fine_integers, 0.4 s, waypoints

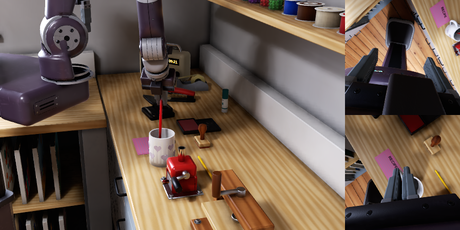R 347 -290 193, 48 19 -85, 36 -93 0, 7. L 286 -5 399, 0 0 -100, 0 -100 0, 94. Camera -677 -944 645, 79 48 -38, 52 -86 0
34739,-29007,19325,-28809,-5437,-8082,744,28637,-510,39859,-31395,2,-2,9400

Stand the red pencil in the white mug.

35377,-28689,14077,-29392,-5516,-6782,0,28650,-502,39848,-31404,0,1,9400
